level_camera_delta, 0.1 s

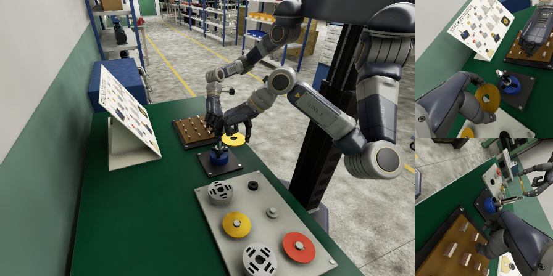R 6 519 816, -38 92 -14, 35 0 -94, 20, tips 15 22 124, 16 71 125, 6 43 74, -10 40 66, -21 39 60. L 84 402 573, 0 100 0, 98 0 -21, 73, tips 15 -4 125, 24 -92 126, 6 -92 125, -10 -43 56, -22 -42 51. Base. Camera 564, -1 58 82, 100 1 0

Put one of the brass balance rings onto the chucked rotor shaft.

R500500500500500500501t500500500i500500500m500500500r500500500l500500500 L475489541501496500485t503454491i498523499m500523496r500500500l501501501 B500500500
